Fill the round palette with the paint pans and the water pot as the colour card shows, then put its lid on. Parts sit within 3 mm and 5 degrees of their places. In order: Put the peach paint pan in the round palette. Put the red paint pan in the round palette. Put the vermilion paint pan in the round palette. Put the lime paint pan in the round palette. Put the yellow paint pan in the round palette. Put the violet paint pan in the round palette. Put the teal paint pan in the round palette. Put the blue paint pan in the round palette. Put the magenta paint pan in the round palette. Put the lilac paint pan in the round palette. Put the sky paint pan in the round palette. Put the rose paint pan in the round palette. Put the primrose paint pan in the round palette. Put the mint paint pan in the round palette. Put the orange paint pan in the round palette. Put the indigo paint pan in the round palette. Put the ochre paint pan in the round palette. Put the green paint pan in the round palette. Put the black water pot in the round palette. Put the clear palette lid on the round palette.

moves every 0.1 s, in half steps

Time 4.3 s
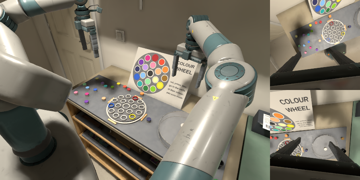C537 R565607409500600500565500424128e561554324 L441584444500600500565500424128e365533410

R499498496 L500498497
R491498489
R478498479
R460498461
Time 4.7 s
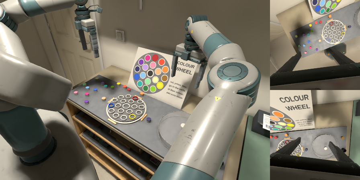C537 R563607407500600500565500424128e562553323 L441584445500600500565500424128e365533410

R441498446
R435498440
R443496447
R460496461
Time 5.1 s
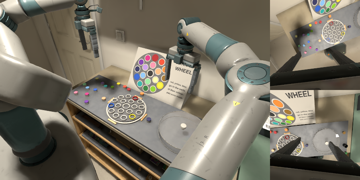C537 R554607399501600500565500424128e568549315 L441584444500600500565500424128e365533410

hold
L500498497
hold
hold
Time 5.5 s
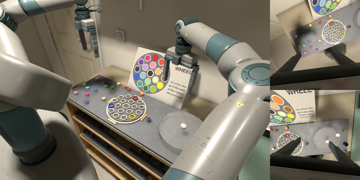C537 R552607397500600500565500424128e569549314 L441584444500600500565500424128e365533410

hold
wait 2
R500498494
hold
hold
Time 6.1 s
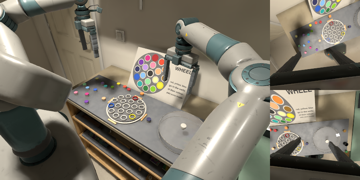C537 R552607397500600500565500424128e569549314 L441584444500600500565500424128e365533410

R499496496
hold
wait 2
B499503506
B495512520
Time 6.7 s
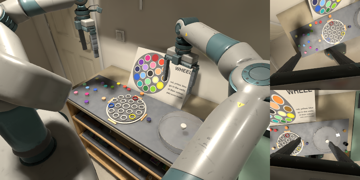C537 R551607397500600500565500424128e568549314 L440584444500600500566500424128e364533409

B490522539
B486531554
B484535562
B484535561
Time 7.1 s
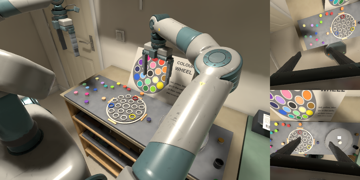C537 R523606416500600500575500434128e552548336 L406584447500600500575500434128e336533402

B486529552
B491520536
B496509517
hold
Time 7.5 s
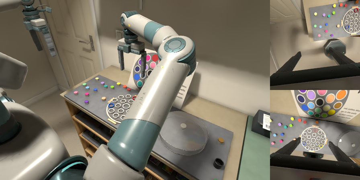C537 R498606428501600500582499443128e537549351 L379584446501600500582499443128e315532394

R508502497
hold
hold
hold
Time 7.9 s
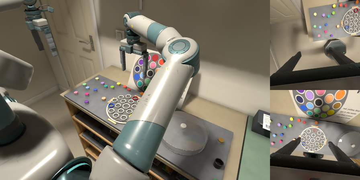C537 R500607428500600500582500443128e537549351 L380584446500600500582500443128e315533394

hold
hold
hold
hold
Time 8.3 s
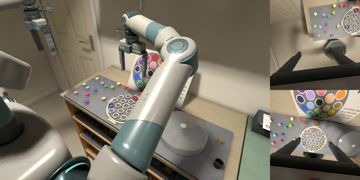C537 R500607428500600500582500443128e537549351 L380584446500600500582500443128e315533394

hold
hold
hold
L499498496
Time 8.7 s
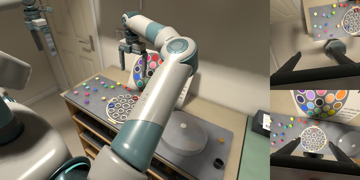C537 R499607428500600500582500443128e536549351 L380584446500600500582500443128e315533394

L493500496500498500500
L487504496500496500500
L479508496500494497500
L472514495500492497500
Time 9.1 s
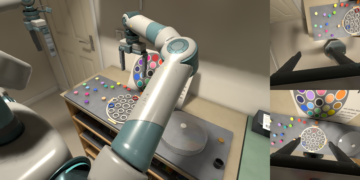C537 R499607428500600500582500443128e537549351 L379584446500600500583500444128e313534393

L466518495499490496500e473528493
L462522494499488496500e472530492
L459528494496488496500
L457534492496488496500
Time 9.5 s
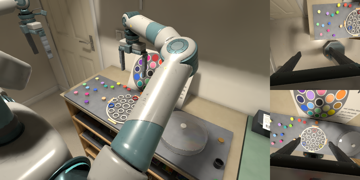C537 R499607428500600500582500443128e537549351 L372588446503600499586496450128e308540391

L457540492496488496500
L459544491496486496500
L463550489494486494500
L469554489493488493500
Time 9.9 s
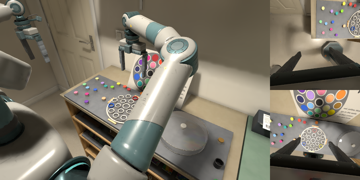C537 R499607428500600500582500443128e537549351 L366595445506600497589493456128e301550391

L476560491493490493500
L483564489493490493500e475578512
L491566489491492494500e479580516
L503568489491494494500e483584520
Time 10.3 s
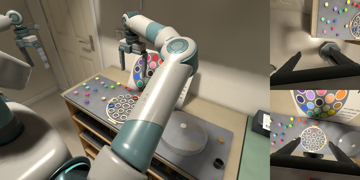C537 R499607428500600500582500443128e537549351 L362607444512599493592486462128e295563391

L511568491493496496500e492586528
L522566491493498496500e499588535
L532564492494502497500e508588544
L541560492494504497500e516584549
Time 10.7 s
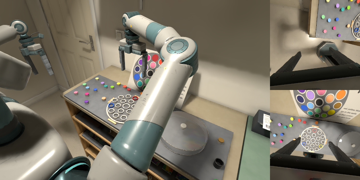C537 R499607428500600500582500443128e537549351 L364618443515598488592482465128e294577396

L549556495496506499500e524580553
L555548495497506500500e529574559
L561542495499508501500
L565536496500510503500
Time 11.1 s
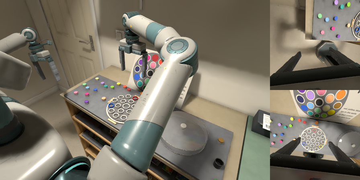C537 R499607428500600500582500443128e537549351 L373627442515598486590481462128e298589404

R501498496e497502503 L568530496503510503500e548546560
L568522496504512504500e549538559
L569516497506512506500e552524559
L569510497507512507500e556518560
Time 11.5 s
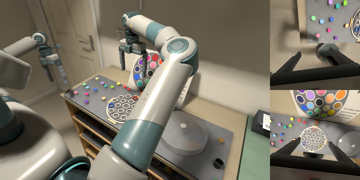C537 R499607428500600500582500443128e537548351 L384632442512598487588484456128e306596414

L564506498507512507500e553508554
L558502498509510506500e552502547
L555498498509510506500e547500543
L549494498510510507500e549496542
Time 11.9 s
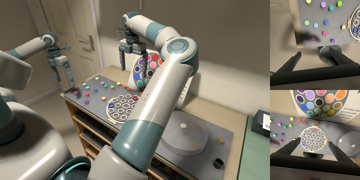C537 R500607428500600500582500443128e537549351 L394633442507599490586489450128e315597422

L545492496510510507500e547496537
L540490497510508507500e543492533
L534490497509506506500e537490528
L530490498510506504500e530490524
